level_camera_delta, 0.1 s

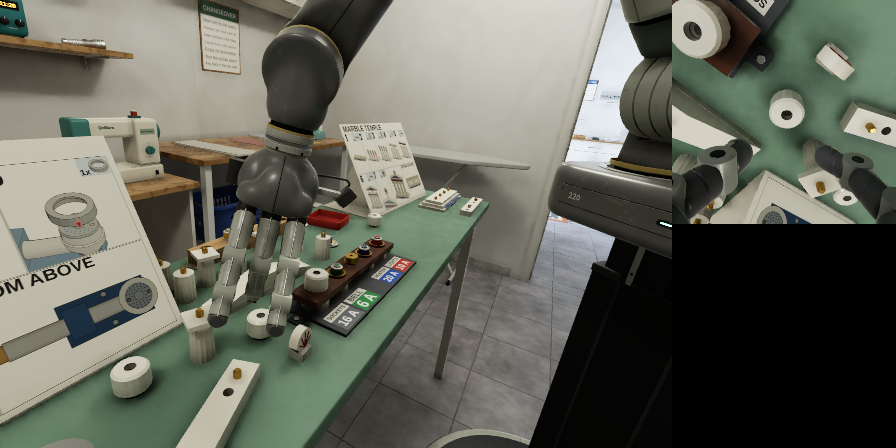R -94 239 430, -21 98 -2, 10 0 -99, 51, tips 0 -38 176, 30 125 157, 0 36 178, -30 125 157. Base. Camera 340, 2 34 94, 100 -7 0

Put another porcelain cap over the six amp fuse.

R501505500500500500501t500500500i500500500m500500500r500500500 B500500500
